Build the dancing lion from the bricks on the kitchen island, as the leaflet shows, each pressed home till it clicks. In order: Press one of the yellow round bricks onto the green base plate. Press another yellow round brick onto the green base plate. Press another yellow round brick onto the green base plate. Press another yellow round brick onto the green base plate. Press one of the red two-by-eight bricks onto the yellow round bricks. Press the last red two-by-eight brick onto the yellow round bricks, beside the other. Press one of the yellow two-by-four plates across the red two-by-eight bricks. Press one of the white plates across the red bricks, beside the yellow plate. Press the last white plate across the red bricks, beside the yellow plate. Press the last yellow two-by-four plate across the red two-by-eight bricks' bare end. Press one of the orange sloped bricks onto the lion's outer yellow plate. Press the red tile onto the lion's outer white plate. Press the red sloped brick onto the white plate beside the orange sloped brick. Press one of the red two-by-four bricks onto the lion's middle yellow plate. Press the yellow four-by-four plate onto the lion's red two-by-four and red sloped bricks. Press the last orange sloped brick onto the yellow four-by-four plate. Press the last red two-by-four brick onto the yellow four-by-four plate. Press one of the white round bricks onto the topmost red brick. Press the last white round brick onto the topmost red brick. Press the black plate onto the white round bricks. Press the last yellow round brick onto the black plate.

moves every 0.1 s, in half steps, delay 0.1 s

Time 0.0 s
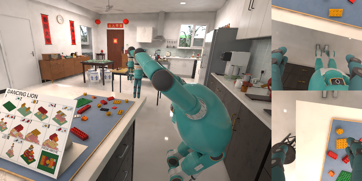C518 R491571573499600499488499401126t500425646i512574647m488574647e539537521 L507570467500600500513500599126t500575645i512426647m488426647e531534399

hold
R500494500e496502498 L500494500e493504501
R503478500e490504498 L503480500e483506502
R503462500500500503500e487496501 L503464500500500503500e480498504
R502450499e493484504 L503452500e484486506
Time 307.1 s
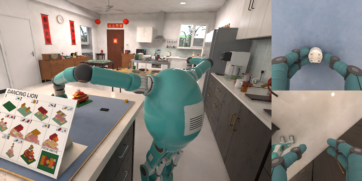C518 R652593650500600500587500550045t500468646i512530646m488531647e665534577 L381615467500600500543500590031t500524646i512476647m488477647e438534424

Lt500495500i500505500m500505500
Lt500499500i500501500m500501500
Lt500489496i500509497m500509497
Lt500478490i500517493m500517493
Lt500470484i500524490m500524490
Lt500471485
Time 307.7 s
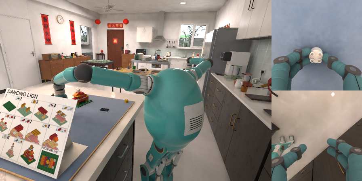C518 R652593650500600500587500550045t500468646i512530646m488531647e665534577 L381615468500600500543500590023t500520645i512480646m488480646e438534424

L500496500
L498490501i500524490
L500478506
L502470514
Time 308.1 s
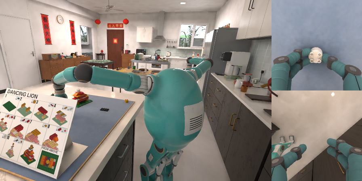C518 R652593650500600500587500550045t500468646i512530646m488531647e665534577 L381614468500600500543500590022t500519644i512480646m488481646e438534424

L505462533
L506456550500502500500
L508456567500504500500
L511458580
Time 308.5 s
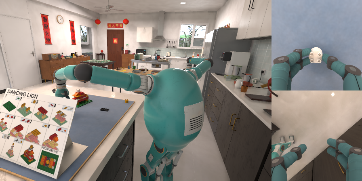C518 R653593650500600500587500550045t500468646i512530646m488531647e666534577 L382606474500600500543500590022t500519644i512480646m488481646e438534426

L512460590500504500500
L512458593e479504555
L513458592500504500500e481500561
L512458590500504500500e482498568
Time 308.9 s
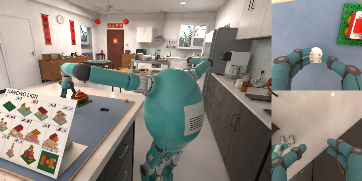C518 R652593650500600500587500550045t500468646i512530646m488531647e665534577 L385596493500600500546500589022t500519644i512480646m488481646e433535436

L512460590
L513462592500504500500
L511462589
L511466583500502500500
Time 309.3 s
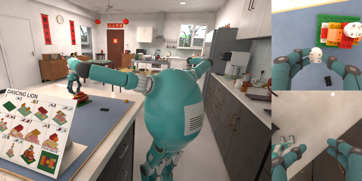C518 R652593650500600500587500550045t500468646i512530646m488531647e665534577 L388587513500600500548500588022t500519644i512480646m488481646e430535452

L511474570500502500500
L507484554
L505492533500502500500
L502498517
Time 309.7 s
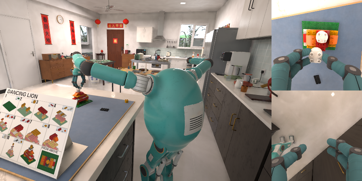C518 R653593650500600500587500550045t500468646i512530646m488531647e665534577 L390582528500600500549500587022t500519644i512480646m488481646e430535467

L500502506
hold
hold
L500500500
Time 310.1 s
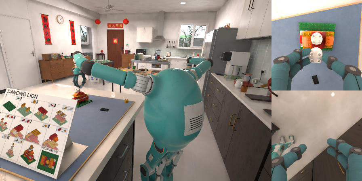C518 R652593650500600500587500550045t500468646i512530646m488531647e665534577 L390581531500600500550500587022t500519644i512480646m488481646e431535469

hold
L501506502
L503512500498500501500
L504520499
L502524499498502501500
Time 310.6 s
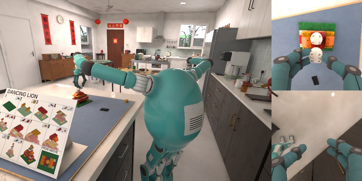C518 R653593650500600500587500550045t500468646i512530646m488531647e665534577 L391583531500600499550501587022t500519644i512480646m488481646e431535469

L500526500
L500524500498500501500
L498518501
L498510501
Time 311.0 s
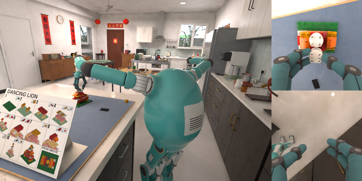C518 R652593650500600500587500550045t500468646i512530646m488531647e665534577 L391589531499600498550502586022t500519644i512480646m488481646e430537468

hold
hold
Lt500473487m500524490
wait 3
L497500500
L497504500
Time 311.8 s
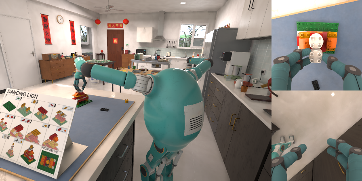C518 R653593650500600500587500550045t500468646i512530646m488531647e665534577 L391589531499600498550502586022t500519644i512480646m488481646e430538468

L498508501
L500512500
L500516500
L499522498
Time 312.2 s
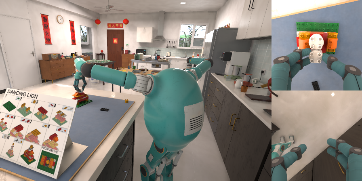C518 R653593650500600500587500550045t500468646i512530646m488531647e666534577 L391590531499600498550502586022t500519644i512480646m488481646e430538468

L497528500
L499530498
L499534498t500472486i500523491m500523491
L497532500
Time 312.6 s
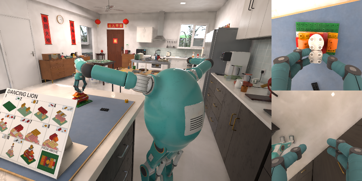C518 R653593650500600500587500550045t500468646i512530646m488531647e665534577 L391592531498600499550502587021t500519644i512480646m488481646e430539468

L497528500
L497518500
L499510498
L499506498
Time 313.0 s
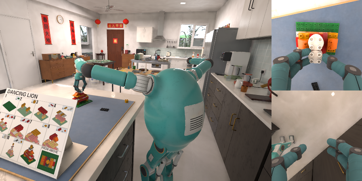C518 R653594650500600500587500550045t500468646i512530646m488531647e665534577 L391591531498600498550502586021t500519644i512480646m488480646e430539468

L499506498
hold
L497506500
hold
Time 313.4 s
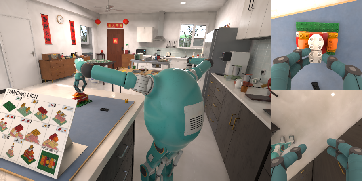C518 R653593650500600500587500550045t500468646i512530646m488531647e666534577 L391591531499600498550502586022t500519644i512480646m488480646e430539468

hold
L499504498t500479491i500518494m500518494
Lt500492497i500506498m500506498
Lt500501500i500499500m500499500
L499502498t500502500i500498500m500498500
L498500501t500503500i500497500m500497500
L498496501t500503500i500496500m500496500
L500484500t500509500i500492500m500491500
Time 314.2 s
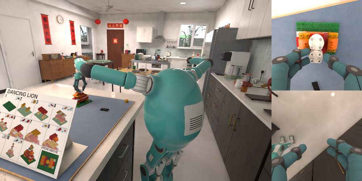C518 R653593650500600500587500550045t500468646i512530646m488531647e666534577 L390591531499600498550502586027t500522645i512478646m488478646e430539468

L503474497500502500500t500505500i500496500m500495500
L509470495500506500500t500510500i500491500m500490500
L518474490500512500500t500508501
L529486485500520500500
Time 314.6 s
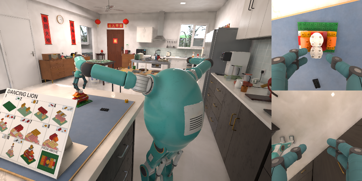C518 R653593650500600500587500550045t500468646i512530646m488531647e666534577 L391586530499600498552502585042t500530645i512471646m488471646e430537468

L540502479500526500500
L549516474499532498500
L552522471500534497500
L555526471500536497500e505492448
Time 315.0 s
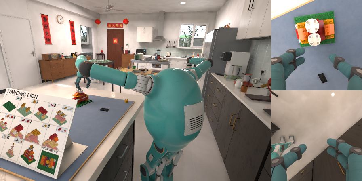C518 R652593650500600500587500550045t500468646i512530646m488531647e666534577 L399585526498600498567503574053t500536646i512466646m488465646e430535458

L556526470502536499500
L556526470500536497500
L555526468500536497500
L553526470500536497500
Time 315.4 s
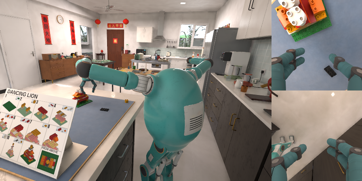C518 R653593650500600500587500550045t500468646i512530646m488531647e666534577 L411591519498600499585502553053t500536646i512466646m488465646e431534447

L553526470499536498500
L555526471499536498500
L555526471502536499500
L553526470500536497500
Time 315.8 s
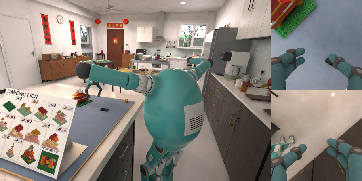C518 R653593650500600500587500550045t500468646i512530646m488531647e666534577 L423597513499600499596502528053t500536646i512466646m488465646e433534439

L553526470500536497500
L555526471500536497500
L555524471499536498500
L547520475499532498500
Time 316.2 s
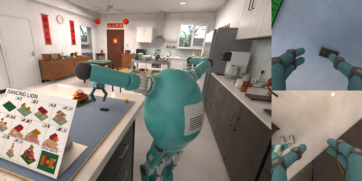C518 R652593650500600500587500550045t500468646i512530646m488531647e666534577 L435602506499600500600501500053t500536646i512466646m488465646e436533432

L538518477500526500500
L528514484502518499500
L518508490500510497500
L507504496499506498500
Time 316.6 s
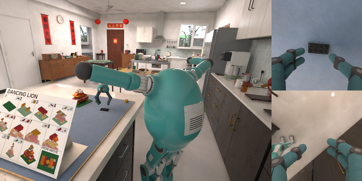C518 R653593650500600500587500550045t500468646i512530646m488531647e666534577 L444606501500600500598501480053t500536646i512466646m488465646e437532428

hold
hold
L500500500
L500502500
L500506500
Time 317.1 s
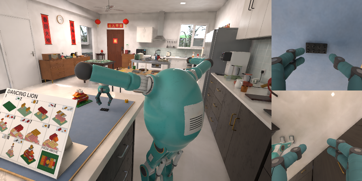C518 R652593650500600500587500550045t500468646i512530646m488531647e666534577 L445607500500600500597500478053t500536646i512466646m488465646e437532428

L500514503
L500524503
L498530501
L498528501
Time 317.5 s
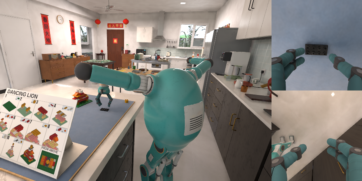C518 R653593650500600500587500550045t500468646i512530646m488531647e666534577 L445610501500600500597500478053t500536646i512466646m488465646e437533429

L498524501t500496500i500504500m500504500
L500518500t500495500
L500510500t500495500i500505500m500505500
Lt500495500i500505500m500504500
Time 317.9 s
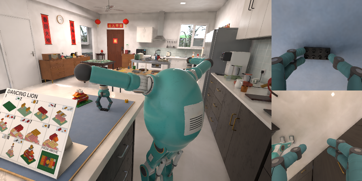C518 R652593650500600500587500550045t500468646i512530646m488531647e665534577 L445615501500600500597500478049t500533646i512468646m488467646e436535430

Lt500495500i500499500m500500501
Lt500495500m500499500
Lt500494500
Lt500494500
Lt500494499
Lt500493499
